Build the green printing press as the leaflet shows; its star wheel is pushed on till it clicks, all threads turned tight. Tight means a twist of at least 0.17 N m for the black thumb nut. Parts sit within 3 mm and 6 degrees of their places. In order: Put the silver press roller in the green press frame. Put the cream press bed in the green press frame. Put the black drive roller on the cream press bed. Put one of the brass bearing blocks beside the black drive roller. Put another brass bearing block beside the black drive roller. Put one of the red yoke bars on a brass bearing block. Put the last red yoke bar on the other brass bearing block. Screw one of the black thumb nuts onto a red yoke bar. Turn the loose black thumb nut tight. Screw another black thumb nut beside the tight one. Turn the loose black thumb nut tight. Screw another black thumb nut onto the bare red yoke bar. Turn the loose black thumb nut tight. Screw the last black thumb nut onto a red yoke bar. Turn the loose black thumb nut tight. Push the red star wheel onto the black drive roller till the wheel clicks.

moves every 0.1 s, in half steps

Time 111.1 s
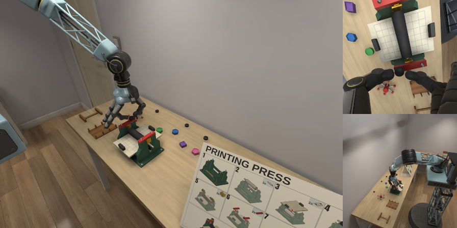C535 R446626427500600500417500445024t500475658i530625657m500523660r470623659e364476423

R501500499500420500500r500504496
R500500497500420500500e509492497
R501498499500420500500r500501499e509492497
R501498499500418500500e509492497
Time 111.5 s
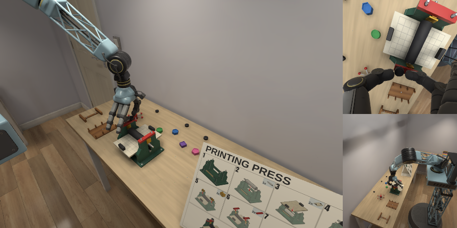C535 R446626427500600500462500407024t500475658i530625657m500523660r470625657e366474422

R501498499500416500500
R501500499500416500500e533472494
R501500499500416500500e545460490
R503498500500418500500
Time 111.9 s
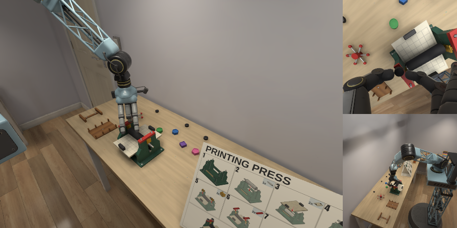C535 R446626427500600500524500403024t500475658i530625657m500523660r470625657e372468421

R501498501500418500500e526480492
R500498500500416500500
R500498500500416500500e520486495
R503500500500416500500
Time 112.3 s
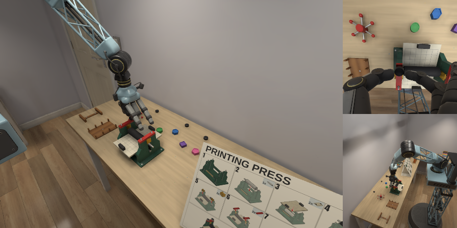C535 R447625427500600500576500436024t500475658i530625657m500523660r470625657e377464419

R500500500500414500500e521486493
R500500500500414500500
R500498500500414500500e526484492
R500500500500414500500
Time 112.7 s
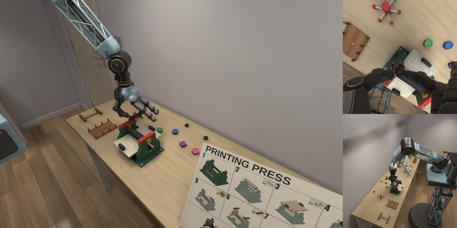C535 R447625427500600500600500495024t500475658i530625657m500523660r470625657e382461418

R501500501500414500500e530484491
R500500500500414500500
R500500500500412500500e531482489
R500500500500410500500
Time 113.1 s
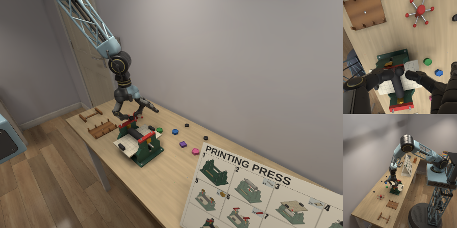C535 R447626427500600500582500557024t500475658i530625657m500523660r470625657e389457415

R499500501499410501500
R500498500500410500500e537482484
R499500499500408500500
R499500499500404500500
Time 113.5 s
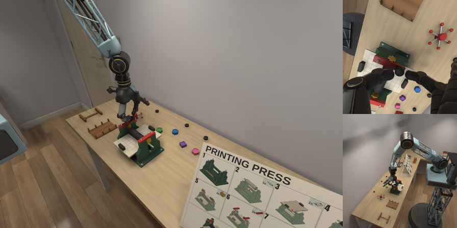C535 R446626427500600500528500596024t500475658i530625657m500523660r470625657e397453412

R500500500500400500500
R500500500500396500500t500504500m500496500e550482480
R499498499500392500500t500505500m500495500
R497500500500414500500t500505500m500495500
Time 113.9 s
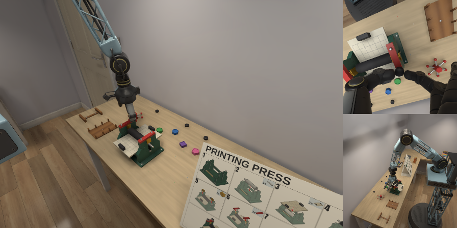C535 R446626427500600500452500588018t500478658i530625657m500519660r470625657e409449407

R500500500500458500500t500504500m500495500
Rt500500499m500499499
Rt500501498i500496503m500495497r500496503
Rt500504496i500493506m500491494r500493506
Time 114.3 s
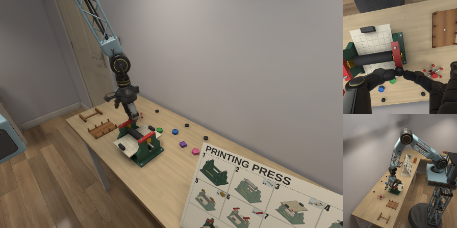C535 R446626428500600500444500583016t500478658i530622659m500517660r470623658e412448406

R500500500499526501500t500506496i500492506m500490495r500493506
R501498499500568500500i500492506r500492506e463510516
R501498499500598500500t500508496i500492506m500489495r500492506
R501498499500604500500i500492505r500492506e444518523
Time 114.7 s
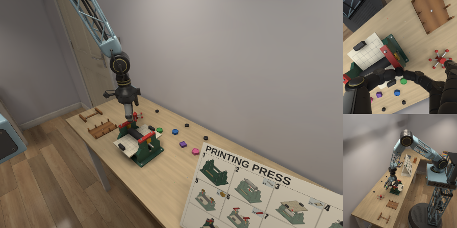C535 R446626428500600500493500600016t500478658i530613666m500517660r470613666e406450409

R501498499500602500500i500492505m500488494r500492505
R501500499500598500500i500492505r500492505e447520520
R501500499500596500500i500492505r500492505
R501500499500594500500i500492504r500492505
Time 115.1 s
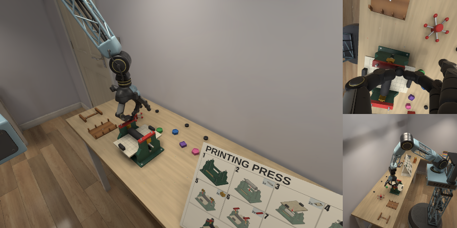C535 R446626428499600500561500579016t500478658i530603672m500517660r470604672e395454413

R501500499500594500500i500492504r500492504e456522518
R501500499499592499500i500493504
R501500499499590499500
R501500499500588500500r500497501e469518511
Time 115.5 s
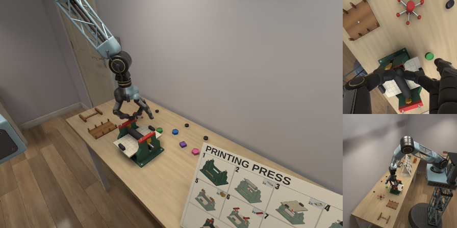C535 R447626427499600500597501522016t500478658i530596676m500517660r470597675e386459416

R501500499500586500500
R500500497500586500500e470518509
R500500497500586500500e464522512
R500500497500584500500e457528513
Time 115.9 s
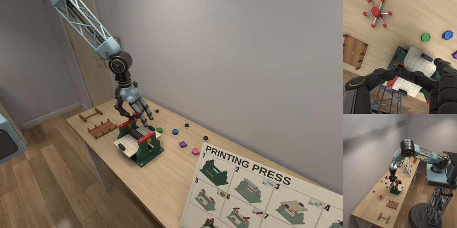C535 R447626427499600501591501460016t500478658i530595676m500517660r470595676e380463419

R499500499500584500500
R499500499500586500500e473518507
R499500499500586500500
R499500499500584500500e479514504
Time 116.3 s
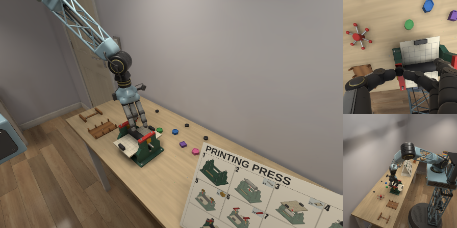C535 R446626427500600501549501413016t500478658i530595676m500517660r470595676e374467420

R499500499500582500500
R499498499500582500500e482514504
R500500500500582500500
R500500500500582500500e484514504
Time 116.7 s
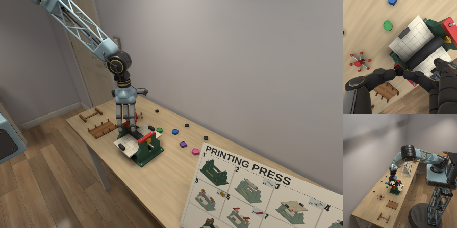C535 R446626427500600501490501400016t500478658i530595676m500517660r470595676e370470421

R500500500500582500500
R499500501500582500500e483510503
R499500501500582500500
R500500500500574500500t500505497m500492496e489512503
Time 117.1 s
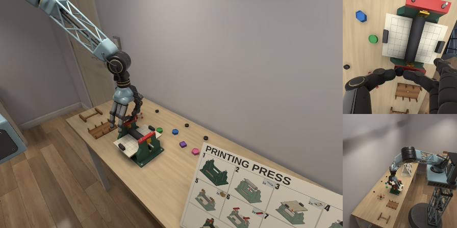C535 R446626427500600501435501424016t500478658i530595676m500517660r470595676e367472422

R500500500500548500500t500501499m500498499
R500498500500524500500t500499500m500501500
hold
Rt500499500m500502500
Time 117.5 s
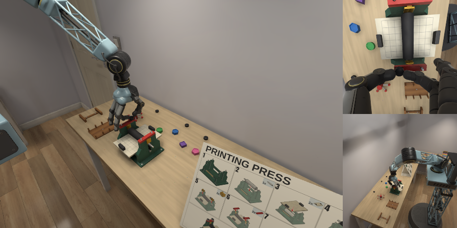C535 R446626427501600501423501436017t500478658i530595676m500518660r470595676e366473422

R500500500t500497500i500507497m500503500r500507497
Ri500517491m500504500r500516491
Ri500521487r500517491
R500500500500482500500i500518487r500516490e526480495
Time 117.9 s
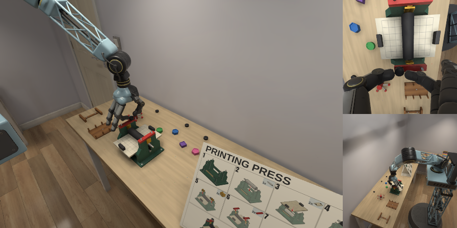C535 R446626427501600500424501435023t500475658i530612667m500522660r470611668e366473422

R500500497500448500500i500513489m500501500r500514490e570444483
R503500497500424500500i500509493r500511491e574442482
R504498499500416500500i500506495
R499500501499416501500r500504496
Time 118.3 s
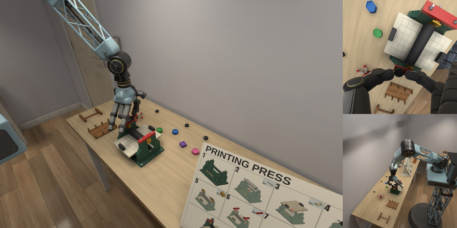C535 R446626427500600501470501405024t500475658i530624658m500522660r470623658e378463419

R499500501500416500500r500502498
R504500499500414500500i500503497e526484492
R503500497500414500500i500503497
R499500501500414500500
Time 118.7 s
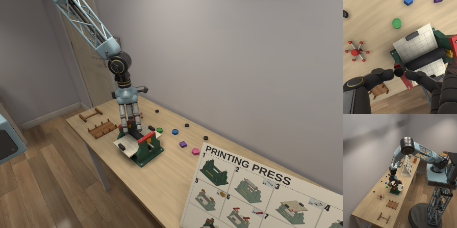C535 R447626427500600501525501403024t500475658i530621660m500522660r470624657e384460417

R499498501500412500500e531482489
R501500499500412500500i500503497
R501500499500410500500
R500500500500408500500i500503497e537482487
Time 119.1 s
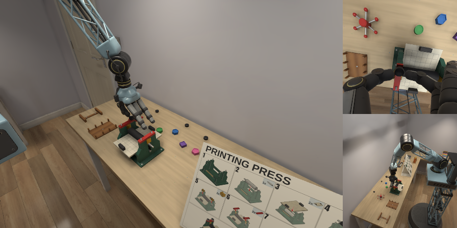C535 R446626427500600501585501447024t500475658i530619662m500522660r470624657e392456414

R501500501500408500500i500503497
R500500500500406500500i500503497
R500498500500404500500i500503497
R501498499500402500500i500503497
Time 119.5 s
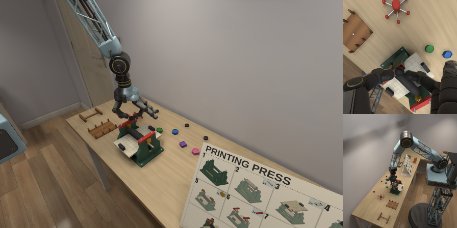C535 R447626427500600501599500515024t500475658i530617664m500522660r470624657e401452411

R500500500500398500500
R499500501500392500500i500505496
R499500501499388501500e543490481
R500500500499386501500
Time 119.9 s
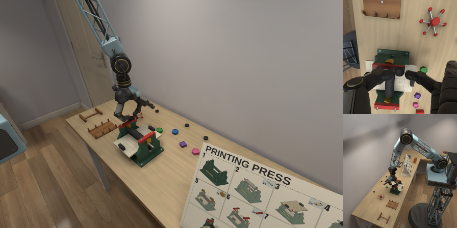C535 R446626427500600500557500582024t500475658i530620662m500522660r470624657e412448406

R499500501500386500500i500505496
R500500500500386500500i500504496
R499500499500386500500t500501500m500499500
R499500499500384500500t500504500i500503497m500496500
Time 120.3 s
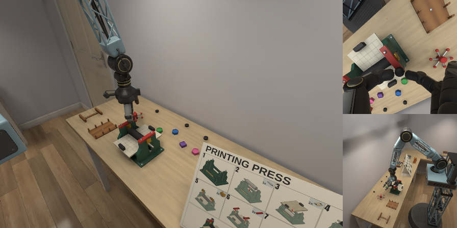C535 R446626428500600500475500597023t500475658i530621661m500522660r470624657e422447402

R499500499500384500500t500505500m500495500e536496482
R499500499500416500500t500505500m500495500
R499500499500462500500t500504500m500495500
Rt500500499m500498499
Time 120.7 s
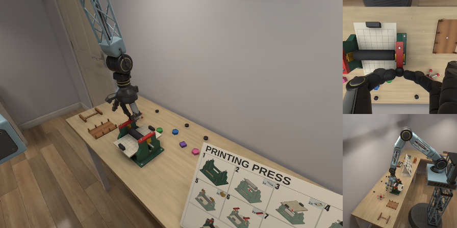C535 R446626427501600500431500572016t500479659i530621661m500518661r470624657e427446399

Rt500502497i500502498m500494496r500497503
Rt500505496i500498502m500490494r500494505
R500500500500530500500t500506496i500494505m500489494r500493506
R501498501500576500500t500508496i500492506m500488494r500492506
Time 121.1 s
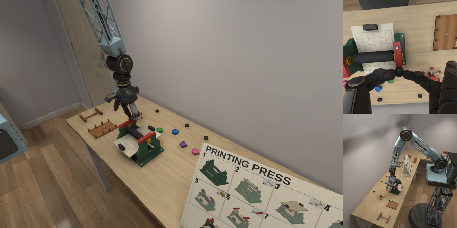C535 R446626427500600500443500582016t500478658i530617664m500518660r470618662e426446399

R501498501500606500500i500492506r500492506
R503498500500614500500i500494504r500492506e461504518
R503500500501616501500i500495503r500492505
R501500499500614500500i500496503r500492505e456506520
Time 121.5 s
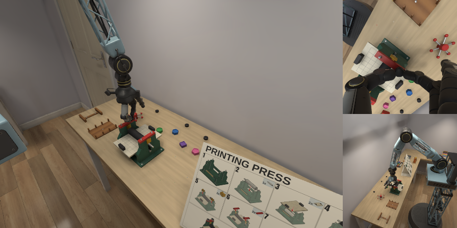C535 R446626428499600500525500597016t500478658i530608670m500518660r470609669e419447403

R501500499500614500500i500494503r500492505
R501500499500614500500r500492505e444512526
R503500497500612500500i500499500r500492504
R503500497499608499500
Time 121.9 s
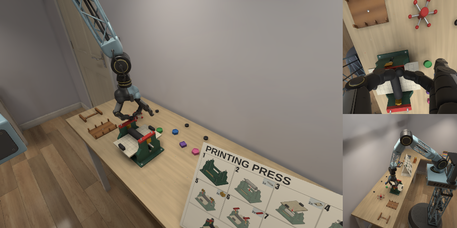C535 R446626428499600500589501546016t500478658i530600675m500518660r470599674e408450408

R501500496499606499500i500508495r500495502
R501500496500602500500
R501498496500598500500
R500498497499594499500e447520520
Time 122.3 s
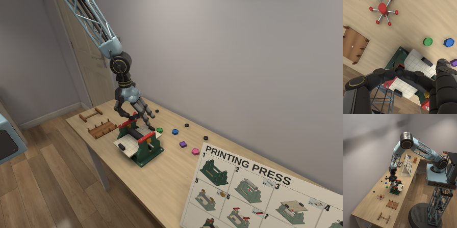C535 R447626427499600501598501481016t500478658i530603674m500517660r470596676e398453412

R500500497499592499500
R500500497500590500500e454522516
R500500497500588500500
R499500499500586500500
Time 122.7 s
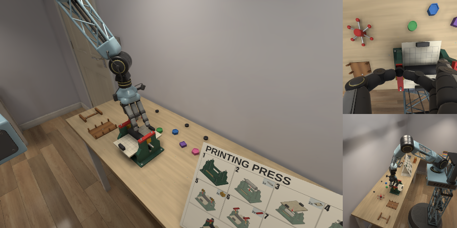C535 R447626427499600501558501418016t500478658i530603673m500517660r470596676e389458416

R499500499500586500500
R499498499500584500500e462520512
R499500499499584499500
R499500499499584499500
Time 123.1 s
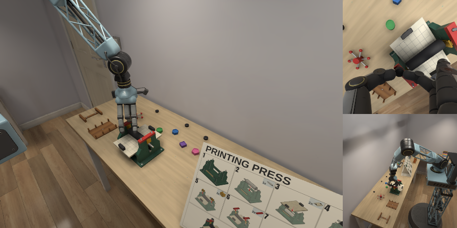C535 R446626427500600501498501400016t500478658i530603673m500517661r470596676e381462418

R499498499500584500500
R497498500501584501500e476516507
R497500500500584500500
R499500501500584500500
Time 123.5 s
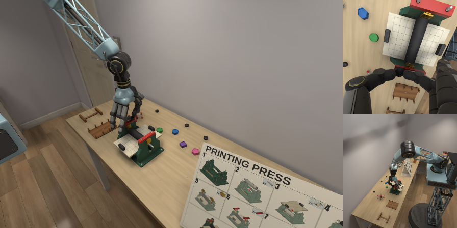C535 R446626427501600501439501420016t500478658i530603673m500517660r470596676e376465420

R499500501500584500500e467526509
R499500501500582500500e435554516
R499498501500572500500t500505498i500503498m500492496e425564517
R499498501500548500500t500501499i500501500m500498499
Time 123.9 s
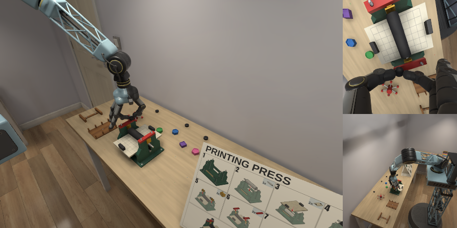C535 R446626427500600500406500465016t500478659i530603673m500517661r470596676e365474422

R500498503500524500500t500499500m500501500e486512503
R500500500
R500500500t500498500i500500501m500501500
Rt500497500i500503498m500503500r500505497
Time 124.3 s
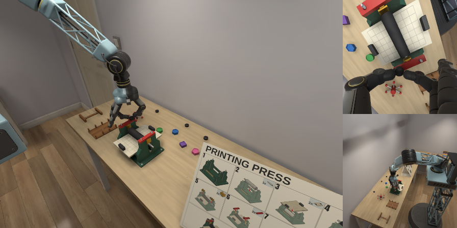C535 R446626427501600500404501471018t500477658i530604673m500518661r470596676e363476423

Rt500497500i500511493m500505500r500514492
Ri500513491r500520488
R500500500500482500500t500499500i500511492r500519488e500502500
R500500497500450500500i500513490r500515490e521482496
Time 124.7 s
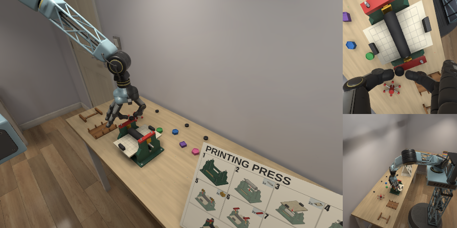C535 R446626427501600500408501461024t500475658i530613667m500523661r470617663e363476423

R500500497500426500500r500509493e568440484
R503500497500418500500r500505496e577436482
R504498499500418500500i500505496r500503498
R500500500500418500500i500504496
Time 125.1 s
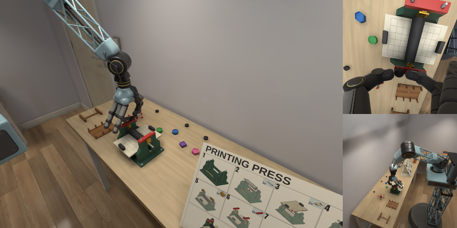C535 R446626427500600501446501416025t500475658i530622660m500523661r470625657e376466420

R499498501500416500500m500500499e523486495
R501500499500416500500
R501500499500416500500
R501500501500416500500i500501499r500502498e526486492
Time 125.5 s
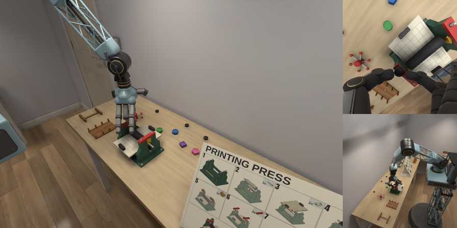C535 R446626427500600501506501400025t500475658i530624657m500523660r470623659e381462418

R501500501500414500500
R501500499500414500500
R501498499500412500500
R501498499500412500500e530484491
